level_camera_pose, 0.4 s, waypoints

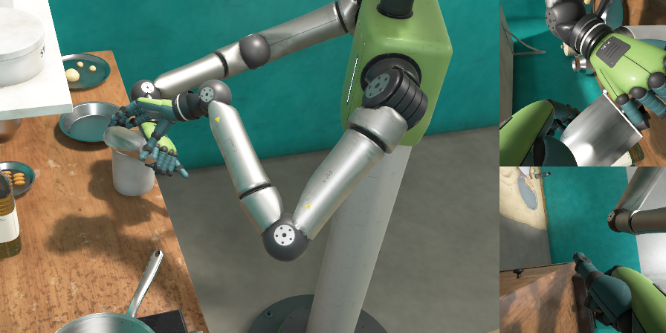R -133 1071 1213, -26 72 -65, 77 -25 -59, 0, tips 64 96 80, 22 47 71, 5 44 65, -12 45 62, -29 50 76. L -176 930 1177, -62 62 -47, 59 -2 -81, 96, tips 15 9 124, 21 -107 124, 4 -100 125, -13 -99 122, -27 -96 106. Camera 1179, 6 64 77, 100 -9 0
R467768553474572435577475441000t500500500i500500500m500500500r500500500l500500500 L456733544438562453559498419096t500500500i500500500m500500500r500500500l500500500

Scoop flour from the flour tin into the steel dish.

Rt495502499i500500497m500500499r500499499l500498497 L456733544438562453559498419094t500498500i500501500l499497498
